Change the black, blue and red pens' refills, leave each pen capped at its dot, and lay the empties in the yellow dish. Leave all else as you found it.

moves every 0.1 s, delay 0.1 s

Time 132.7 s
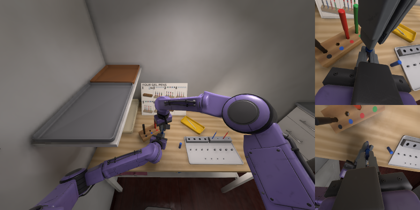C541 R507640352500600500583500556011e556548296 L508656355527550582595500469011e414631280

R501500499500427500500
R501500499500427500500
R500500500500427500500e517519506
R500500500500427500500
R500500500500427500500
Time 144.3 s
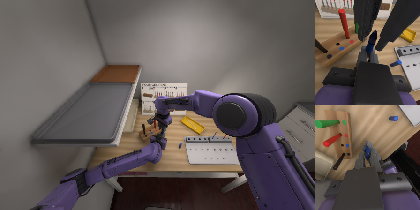C541 R507640352500600500574500433020e545541291 L508656355527550582595500469011e414631280

R500500500500500500480
hold
hold
hold
R500500500500496500500
R500500500500477500500
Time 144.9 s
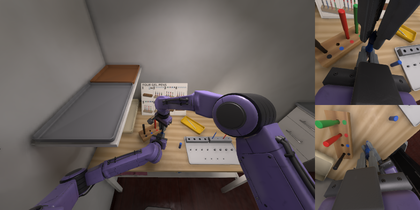C541 R507640352500600500574500433012e545541291 L508656355527550582595500469011e414631280

R500500500500454500500e517507507
R501500500500437500500
R501500500500430500500
R501500500500428501500
R500500500500427500500e524515509
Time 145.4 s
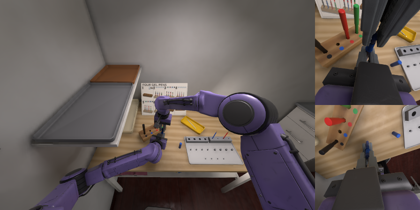C541 R507640352500600500600500497012e553545294 L508656355527550582595500469011e414631280

R500500499500427500500
R500500500500427500500
R500500500500427500500
R500500500500427500500e518519507
R500500500500427500500
